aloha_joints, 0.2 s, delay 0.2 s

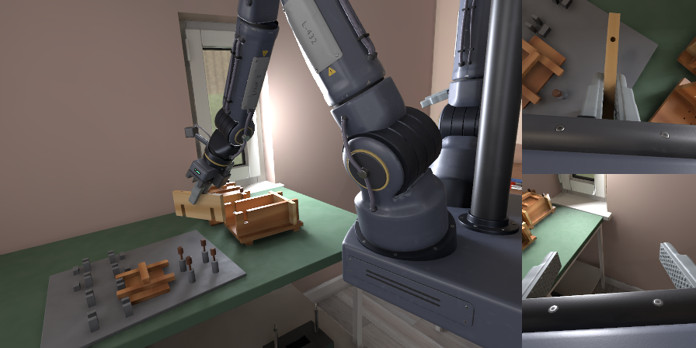R joints 89 -17 -8 128 62 91 40, 233 -409 344, 91 21 -36, 25 -96 8, 110. L joints -6 21 -19 122 72 -17 109, 491 324 164, 57 23 -79, 37 -93 0, 11. Torso joints 500. Base. Camera -144 626 376, 75 -61 -24, -64 -76 -8
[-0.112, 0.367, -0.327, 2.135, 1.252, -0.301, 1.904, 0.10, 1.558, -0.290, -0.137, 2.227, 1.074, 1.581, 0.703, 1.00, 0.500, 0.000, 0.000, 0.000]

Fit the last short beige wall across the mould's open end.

[-0.113, 0.362, -0.264, 2.142, 1.103, -0.164, 1.838, 0.00, 1.558, -0.290, -0.137, 2.227, 1.074, 1.581, 0.703, 1.00, 0.500, 0.000, 0.000, 0.000]
